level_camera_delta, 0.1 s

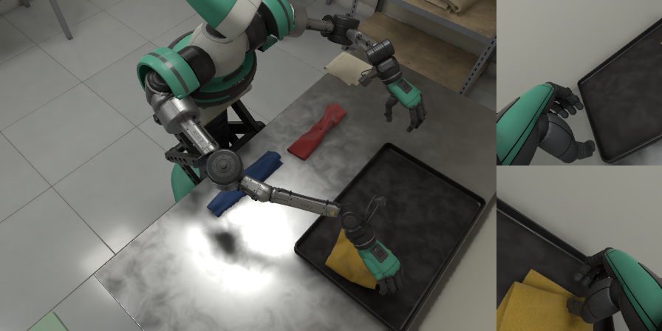R 359 1004 337, 16 97 -17, 65 -24 -72, 28, tips 15 25 124, 21 69 125, 4 69 125, -13 69 121, -28 71 109. L 455 865 760, 12 98 -13, -72 18 67, 52, tips 15 -14 124, 21 -80 125, 4 -80 125, -12 -81 122, -27 -83 110. Base. Camera 1042, 0 82 57, 100 0 0

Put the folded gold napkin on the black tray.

R504497494497497497505t500497500i500502500m500502500r500502500l500502500 L500500500500500500501t500500500i500500500m500500500r500500500l500500500 B500500500
